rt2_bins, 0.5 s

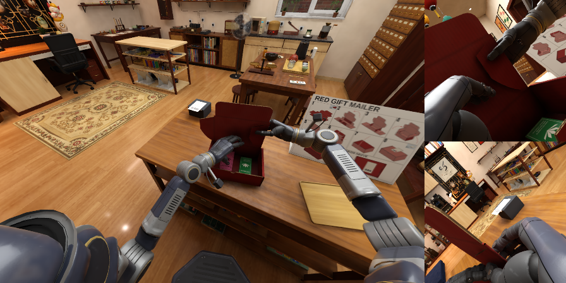R 579 -111 1001, -28 94 -19, 96 28 -1, 6, tips 16 42 120, 20 62 124, 4 63 123, -12 64 122, -27 66 110. L 529 -29 908, 53 -47 -71, -55 44 -71, 96, tips 15 9 124, 21 -103 125, 4 -104 126, -12 -105 122, -28 -103 103. Base. Camera 111 10 1393, 70 10 -71, 14 -99 0

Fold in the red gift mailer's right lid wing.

0 129 129 128 128 128 128 255 128 131 126 128 125 127 128 123 127 128 124 127 128 125 128 128 128 128 128 128 128 0 128 128 128 128 128 128 128 128 128 128 128 128 128 128 128 128 128 128
